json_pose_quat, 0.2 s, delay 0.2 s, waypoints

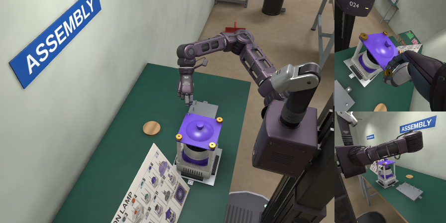R 419 -130 283, 0 0 -100, -27 96 0, 18, tips 12 24 104, 20 54 105, 6 55 105, -8 36 47, -18 35 43. Base. Camera 213 659 1124, 24 -62 -74, -95 -32 -3
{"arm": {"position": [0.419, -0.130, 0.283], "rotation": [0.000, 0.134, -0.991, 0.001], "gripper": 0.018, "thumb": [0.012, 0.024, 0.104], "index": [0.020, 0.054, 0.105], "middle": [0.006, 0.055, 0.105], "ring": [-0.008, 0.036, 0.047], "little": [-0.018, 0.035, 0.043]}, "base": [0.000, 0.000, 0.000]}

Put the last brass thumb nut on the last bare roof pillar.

{"arm": {"position": [0.407, -0.094, 0.286], "rotation": [0.000, 0.191, -0.982, 0.002], "gripper": 0.004, "thumb": [0.014, 0.033, 0.102], "index": [0.019, 0.051, 0.104], "middle": [0.005, 0.049, 0.103], "ring": [-0.009, 0.035, 0.048]}, "base": [-0.001, 0.000, 0.000]}
